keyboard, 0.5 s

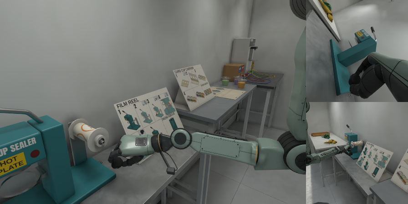R -138 433 581, -58 74 34, -81 -52 -26, 21, tips 19 28 149, 20 81 150, 8 54 76, -14 51 67. Base. Camera 1297, 0 32 95, 100 1 0

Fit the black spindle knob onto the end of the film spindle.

> a11 r29 s28 i8 e6 j19 x15
